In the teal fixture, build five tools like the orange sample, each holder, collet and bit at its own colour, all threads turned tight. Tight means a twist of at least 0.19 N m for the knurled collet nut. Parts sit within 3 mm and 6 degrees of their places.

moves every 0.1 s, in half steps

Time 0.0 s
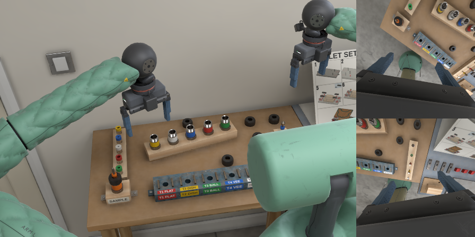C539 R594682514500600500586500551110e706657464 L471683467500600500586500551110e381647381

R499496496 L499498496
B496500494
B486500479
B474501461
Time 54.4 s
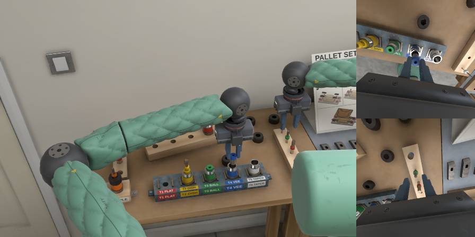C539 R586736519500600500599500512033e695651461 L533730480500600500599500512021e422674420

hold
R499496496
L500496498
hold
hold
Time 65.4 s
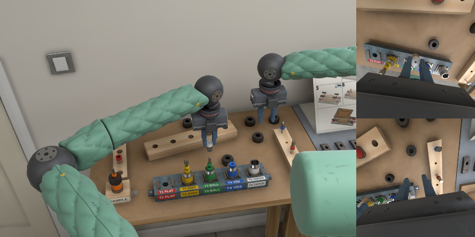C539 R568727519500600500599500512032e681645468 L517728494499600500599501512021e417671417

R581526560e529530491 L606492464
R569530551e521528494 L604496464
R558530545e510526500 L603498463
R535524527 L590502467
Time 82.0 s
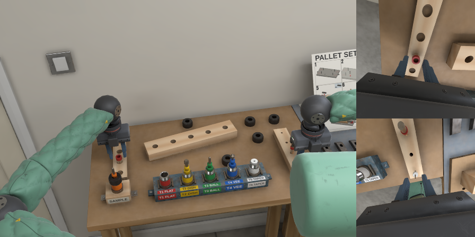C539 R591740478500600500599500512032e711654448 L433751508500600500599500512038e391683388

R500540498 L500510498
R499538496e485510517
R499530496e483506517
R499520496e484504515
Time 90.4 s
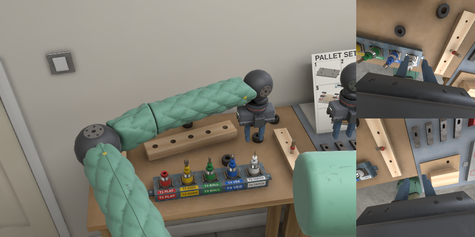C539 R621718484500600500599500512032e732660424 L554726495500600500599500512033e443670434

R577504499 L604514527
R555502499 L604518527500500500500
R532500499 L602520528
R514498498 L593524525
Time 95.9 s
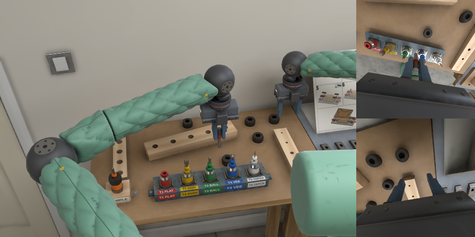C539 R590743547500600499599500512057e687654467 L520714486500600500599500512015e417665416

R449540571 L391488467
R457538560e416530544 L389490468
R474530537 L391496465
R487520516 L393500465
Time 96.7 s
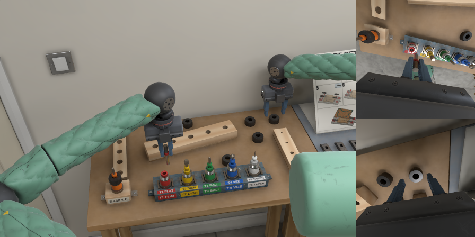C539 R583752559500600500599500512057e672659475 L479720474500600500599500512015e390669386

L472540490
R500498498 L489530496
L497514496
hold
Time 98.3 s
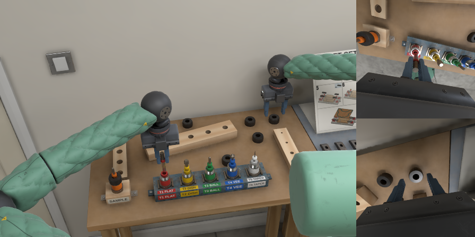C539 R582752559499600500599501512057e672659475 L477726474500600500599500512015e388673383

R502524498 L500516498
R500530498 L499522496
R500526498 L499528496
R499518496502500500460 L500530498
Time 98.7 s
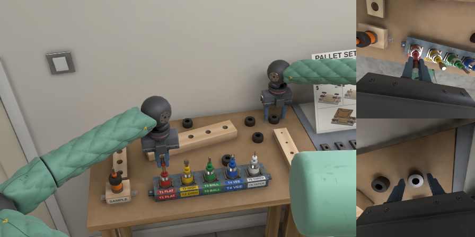C539 R583758559500600500599500512057e671662476 L477730474500600499599500512015e388675383

R499508496502500500460 L500528498
R499500496500500500460 L500524498
R500496498500500500460 L499518496
R500496498500500498490 L500510498
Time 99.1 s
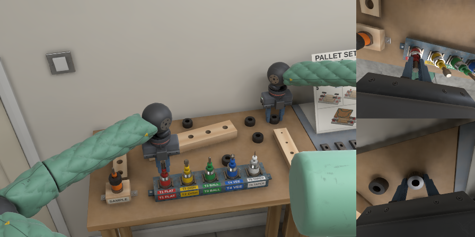C539 R583760559500600500599500512041e671663476 L477736474501600499599500512015e388678383

R500496498500500498490 L500504498
R500496498500500500490 L500500498
hold
hold
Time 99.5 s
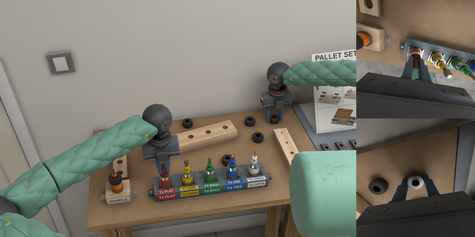C539 R583760559500600500599500512041e671663476 L477737474500600500599500512015e388678383

hold
hold
L500498498
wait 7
R492490487500496500500 L500498498500500500518
R480484475500492500500
R462472456500484500500 L500498498502500500500
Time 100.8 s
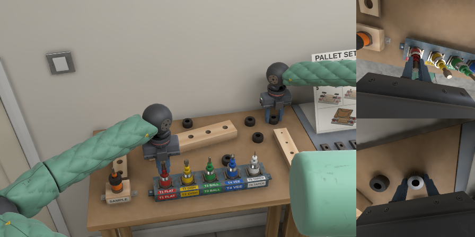C539 R581759557500600500599500515041e671662476 L477737474500600499599500512018e388678383

R447462438500478500500
R437456423500474500500
R434454422500472500500e475482508 L499494496
R432454418500470500500e471478509 L499484496
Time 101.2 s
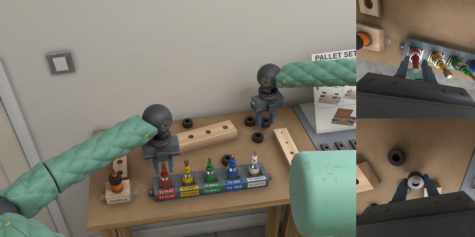C539 R569751543500600500595500532041e671658475 L477737474500600500599500512033e388678383

R432454418500470500500e467476510 L500470498
R434456420500472500500 L498444498
R432456420498470500500 L497424496
R434456420498470500500 L488426492
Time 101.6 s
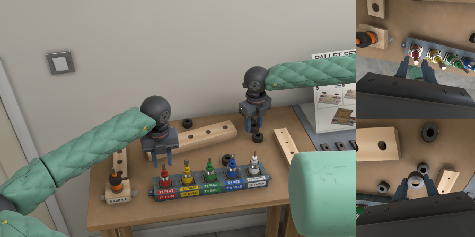C539 R555743527500600501586500551041e667652476 L476727474501600500599499512033e388674383

R432454418500470500500 L475440486
R434456420500472500500e453478512 L447462472
R432456418500472498500 L427478462
R430454418500470498500 L418492459e467502435
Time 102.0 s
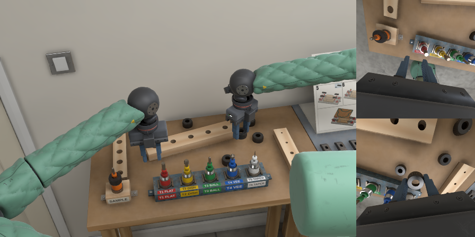C539 R542735511500600501573500568041e660647477 L467718469501600500599499512033e383671374

R430458418500470500500 L427500464e475504445
R434460420498472500500 L449502474500500502500e484502462
R436462419498472500500 L471502483
R436464419500470500500e437490512 L488498492
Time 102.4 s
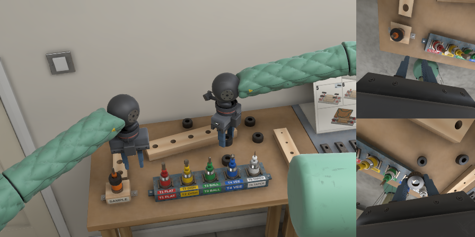C539 R527727494501600500558499582041e650642479 L455719463500600500599500512033e378671363

R436466421500472502500e433484511
R444478430498476500500e437490511
R456488442498480500500
R474498466500488500500
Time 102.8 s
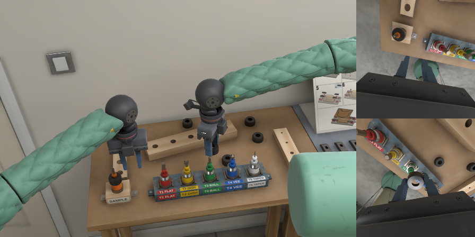C539 R515722480501600500543500591041e638639481 L454719463500600500599500512033e378670363

R487504482500492502500
R499504494
hold
hold
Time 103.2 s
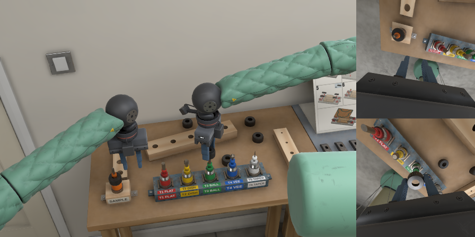C539 R513723478500600500539500592041e637639481 L455719463500600500599500512033e378670363

hold
hold
R502496498
R504496497 L504496499
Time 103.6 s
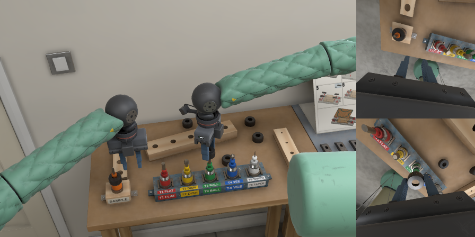C539 R513723478500600500539500592041e637639481 L455719463500600500599500512033e378670363

R506496499 L506496499
hold
hold
hold
R502500498
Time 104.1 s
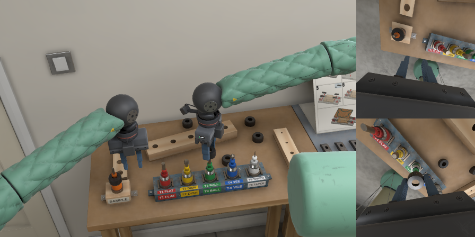C539 R514723478500600500539500592041e637639481 L455719463500600500599500512033e378670363

R502504498
R504512499
R504518499
R504524499
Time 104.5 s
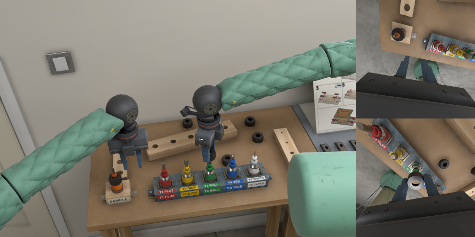C539 R514726478500600500539500592041e637641481 L455719463500600500599500512033e378670363

R502528498
R502532498
R504534497e485520507
R504532499
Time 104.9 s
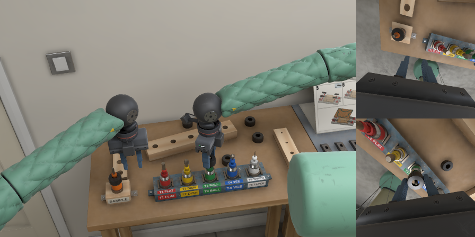C539 R514733478500600500539500592041e636644482 L455719463500600500599500512033e378670363

R502528500
R502526498
R502522498
R504514497
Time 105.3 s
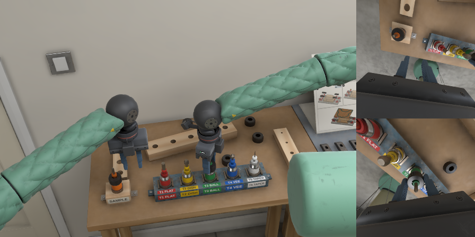C539 R514739478500600500539500592041e635647483 L455719463500600500599500512033e378670363

R504508499
hold
hold
hold
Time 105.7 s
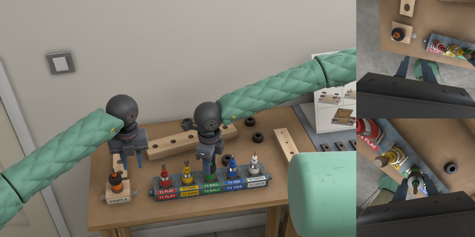C539 R514740478500600500539500592041e635648483 L455719463500600500599500512033e378670363

R502500498502546498500
R502500498502592500500e484496501
R502500498502614500500
R502500500500614500500e486494500
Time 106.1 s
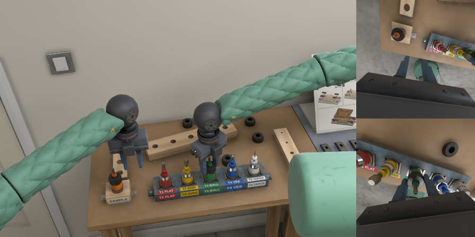C539 R514740478500600501585499553041e634646483 L455719463500600500599500512033e378670363

R502500500500616500500
R504500497500616500500e488494500
R504500497500620500500
R502500498500620500500e484488499
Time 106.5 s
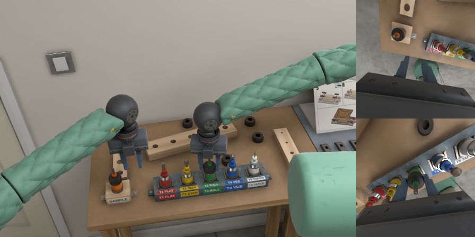C539 R514740478500600500597500474041e633643482 L455719463500600500599500512033e378670363

R502500498500618500500
R502500498500616500500e484488499
R502500498500616500500
R502500498500618500500
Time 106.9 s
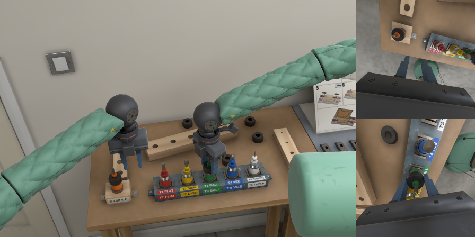C539 R514740478500600500546500411041e631639481 L455719463500600500599500512033e378670363

R502500498500618500500e484488499
R502500498500614500500
R502500498500614500500
R502500498500616500500e481486497
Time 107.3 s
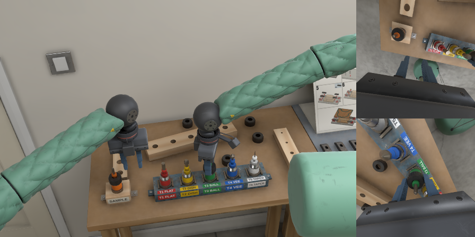C539 R514740478501600500467500406041e630634480 L455719463500600500599500512033e378670363

R502500500500616500500
R502500500502616500500
R502500500502614500500e477484496
R502500500500616500500
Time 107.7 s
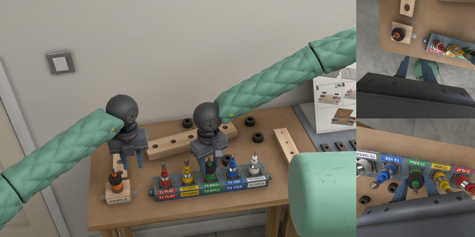C539 R514740478501600500408500460041e627629479 L455719463500600500599500512033e378670363

R502500500502614500500e474476492
R502500500502616500500
R502500500502616500500
R502500500500616500500e470476491
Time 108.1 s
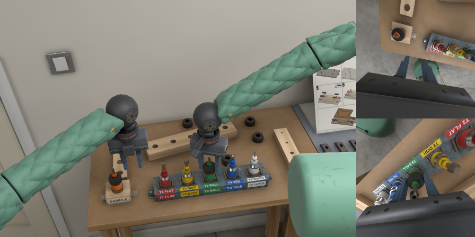C539 R514741478500600500408500540041e624622476 L455719463500600500599500512033e378670363

R502500500500616500500
R502500500502610500500
R502500500502590500500
R502500500500560500510
